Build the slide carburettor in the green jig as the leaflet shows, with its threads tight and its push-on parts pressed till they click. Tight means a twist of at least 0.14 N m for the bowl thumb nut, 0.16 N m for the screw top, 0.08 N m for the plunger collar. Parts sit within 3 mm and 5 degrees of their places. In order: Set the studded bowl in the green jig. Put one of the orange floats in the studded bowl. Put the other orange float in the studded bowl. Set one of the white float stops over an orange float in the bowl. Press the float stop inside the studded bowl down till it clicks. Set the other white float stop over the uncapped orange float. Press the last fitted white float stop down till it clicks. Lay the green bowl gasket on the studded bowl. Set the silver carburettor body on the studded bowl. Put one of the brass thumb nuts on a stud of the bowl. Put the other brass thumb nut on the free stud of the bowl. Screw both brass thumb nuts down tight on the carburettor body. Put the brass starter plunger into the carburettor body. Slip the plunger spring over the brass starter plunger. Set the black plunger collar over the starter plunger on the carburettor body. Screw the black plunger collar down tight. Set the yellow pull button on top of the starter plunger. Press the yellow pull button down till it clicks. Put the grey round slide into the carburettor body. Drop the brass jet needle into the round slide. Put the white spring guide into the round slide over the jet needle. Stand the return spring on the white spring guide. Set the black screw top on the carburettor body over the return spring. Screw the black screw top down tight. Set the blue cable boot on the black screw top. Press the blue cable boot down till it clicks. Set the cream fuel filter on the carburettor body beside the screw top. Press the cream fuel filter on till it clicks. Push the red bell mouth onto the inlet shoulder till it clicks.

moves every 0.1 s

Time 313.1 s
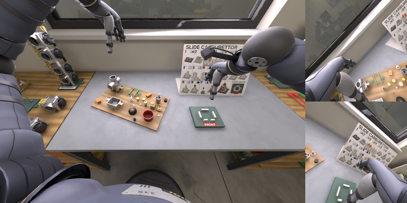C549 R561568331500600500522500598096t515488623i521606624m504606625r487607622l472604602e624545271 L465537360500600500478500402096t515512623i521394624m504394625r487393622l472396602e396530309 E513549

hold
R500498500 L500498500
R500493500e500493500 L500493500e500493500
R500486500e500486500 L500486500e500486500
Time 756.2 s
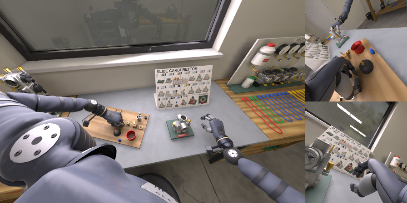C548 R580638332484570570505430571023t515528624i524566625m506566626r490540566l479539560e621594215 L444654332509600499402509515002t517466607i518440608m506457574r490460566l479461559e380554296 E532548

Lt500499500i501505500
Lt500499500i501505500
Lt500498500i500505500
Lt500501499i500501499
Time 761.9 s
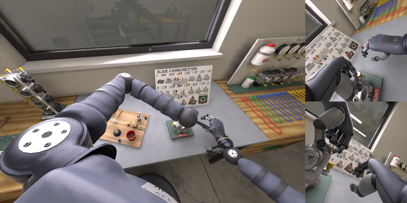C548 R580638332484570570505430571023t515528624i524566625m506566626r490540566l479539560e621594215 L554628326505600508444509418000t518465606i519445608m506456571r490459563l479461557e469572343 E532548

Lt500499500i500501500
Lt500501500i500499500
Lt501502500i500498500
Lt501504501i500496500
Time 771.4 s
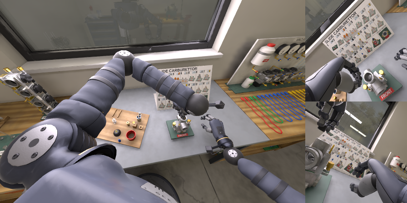C548 R580638332484570570505430571023t515528624i524566625m506566626r490540566l479539560e621594215 L540612330500600500505500400010t515467624i524443626m506440625r490457556l478459551e475548344 E532548

L537489487500508499500e530496491
L526506491e524504492
L515518494t502487496i498507498
L506519498
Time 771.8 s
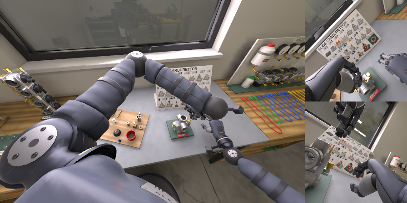C548 R580638332484570570505430571023t515528624i524566625m506566626r490540566l479539560e620594215 L554611325500600500496500400010t515467624i524443626m506440625r490457556l478459551e486548341 E532548

L501513500
hold
hold
hold
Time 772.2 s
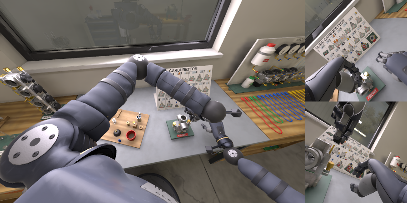C548 R580638332484570570505430571023t515528624i524566625m506566626r490540566l479539560e621594214 L555615325500600500496500400010t515467624i524443626m506440625r490457556l478459551e487550341 E532548

L499502500500501499500
L498504501501501497500
L498505501
L499506500
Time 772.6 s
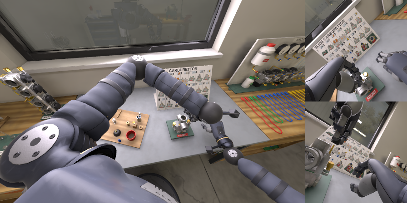C548 R580638332484570570505430571023t515528624i524566625m506566626r490540566l479539560e621594214 L555616325503600501495501400010t515467624i524443626m506440625r490457556l478459551e485551341 E532548

L500508500
L500508500
L500508500
L500508500
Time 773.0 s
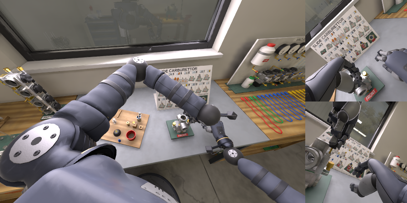C548 R580638332484570570505430571023t515528624i524566625m506566626r490540566l479539560e620594215 L554619325503600501495501400010t515467624i524443626m506440625r490457556l478459551e485553341 E532548

L500508500
L500508500
L500508500
L500507500
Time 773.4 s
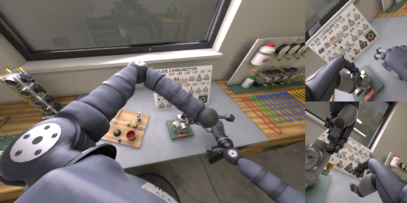C548 R580638332484570570505430571023t515528624i524566625m506566626r490540566l479539560e621594214 L555622325503600501495501400010t515467624i524443626m506440625r490457556l478459551e486556341 E532548

L500504500500502499500e500498500
L500501500500508499500
L500501500500522500500
L500501500501535501500
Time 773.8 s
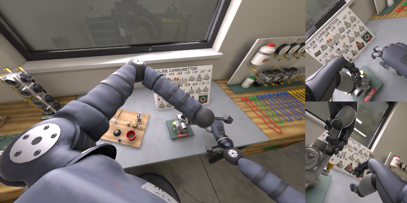C548 R580638332484570570505430571023t515528624i524566625m506566626r490540566l479539560e621594215 L555623325503600500480501402010t515467624i524443626m506440625r490457556l478459551e483554342 E532548

L499501500502542500500e467486510
L499501500501544500500
L500501500501544500500
L500501500501544500500e468488504
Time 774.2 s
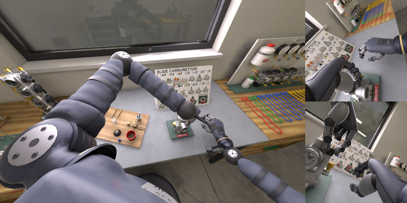C548 R580638332484570570505430571023t515528624i524566625m506566626r490540566l479539560e621594215 L555624325503600501427503432010t516467624i524443626m506440625r490457556l478459551e469549346 E532548

L500501500501544500500
L500501500501541500500e483479500
L500501500501526500500
hold
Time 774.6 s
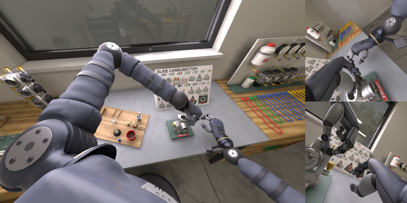C548 R580638332484570570505430571023t515528624i524566625m506566626r490540566l479539560e621594214 L555623325503600501403503477010t516467624i524443626m506440625r490457556l478459551e462541346 E532548

hold
L500501501t500486495i499507497
Lt500489497i499505498m500504499
L500500500499497501500t500496499i500502499m500501499
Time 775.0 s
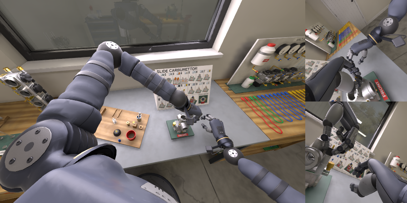C548 R580638332484570570505430571023t515528624i524566625m506566626r490540566l479539560e621594215 L555623325503600501402503480010t515467624i524443626m506440625r490457556l478459551e461541346 E532548

L500500500499492503500t500501500i500499500m500499500
L500500500499479503500t500502500i500498500m500498500
L500500500499467501500t501504500i499497500m500497500e514513500
L500500500500461500500t501504500i499496500m500496500
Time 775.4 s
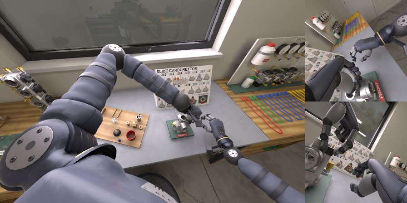C548 R580638332484570570505430571023t515528624i524566625m506566626r490540566l479539560e621594214 L554624325500600499411500454015t515469624i524440626m506438625r490457556l478459551e465544346 E532548

L500500500501460500500m500498500e528510497
L501500500501460500500t500501500i500498500
L501500500500460500500m500501500r500500501
L501500499500460500500i500497500r500503503l501502503e533509491
